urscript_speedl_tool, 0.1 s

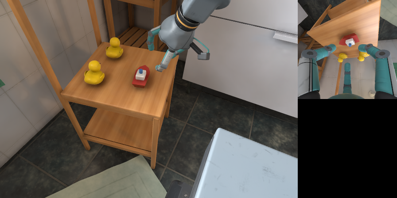R 43 341 473, -31 89 33, -90 -16 -40, 63, tips 0 -41 146, 34 20 147, -34 20 147. Camera 964, 1 75 66, 100 -1 0

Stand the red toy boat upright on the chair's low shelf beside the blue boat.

speedl(in_tool([-0.007, -0.028, 0.083, -0.56, -0.15, -0.34]), a=5)
rq_move(139)
set_thumb([0.000, 0.000, 0.000])
set_index([0.000, 0.000, 0.000])
set_middle([0.000, 0.000, 0.000])
